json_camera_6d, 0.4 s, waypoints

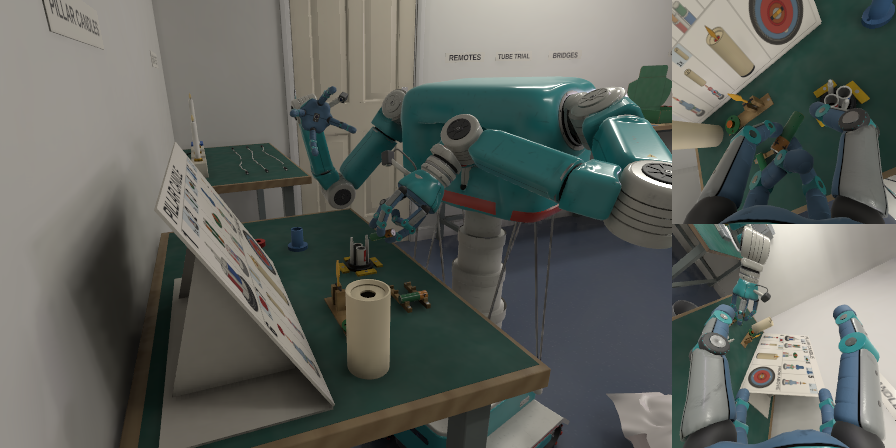R -28 -234 941, 25 39 -89, -92 -17 -34, 126, tips 0 -73 123, 72 0 123, 0 72 123, -72 0 123. L 92 17 738, -63 77 7, -40 -40 82, 14, tips 0 44 123, 11 0 124, 0 17 79, -11 0 124. Camera 366, -3 -94 -34
{"right": {"position": [-0.028, -0.234, 0.941], "rotation": [0.286, -0.906, -0.314, -0.924, -0.174, -0.341], "gripper": 0.126, "thumb": [0.000, -0.073, 0.123], "index": [0.072, 0.000, 0.123], "middle": [0.000, 0.072, 0.123], "ring": [-0.072, 0.000, 0.123]}, "left": {"position": [0.092, 0.017, 0.738], "rotation": [-0.659, -0.494, -0.567, -0.405, -0.403, 0.821], "gripper": 0.014, "thumb": [0.000, 0.044, 0.123], "index": [0.011, 0.000, 0.124], "middle": [0.000, 0.017, 0.079], "ring": [-0.011, 0.000, 0.124]}}

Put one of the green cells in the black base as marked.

{"right": {"position": [-0.028, -0.234, 0.941], "rotation": [0.287, -0.905, -0.313, -0.924, -0.174, -0.341], "gripper": 0.126, "thumb": [0.000, -0.073, 0.123], "index": [0.072, 0.000, 0.123], "middle": [0.000, 0.072, 0.123], "ring": [-0.072, 0.000, 0.123]}, "left": {"position": [0.075, 0.001, 0.756], "rotation": [-0.732, -0.672, 0.110, 0.141, 0.008, 0.990], "gripper": 0.014, "thumb": [0.000, 0.044, 0.123], "index": [0.002, 0.000, 0.120], "middle": [0.000, 0.017, 0.079], "ring": [-0.002, 0.000, 0.119]}}
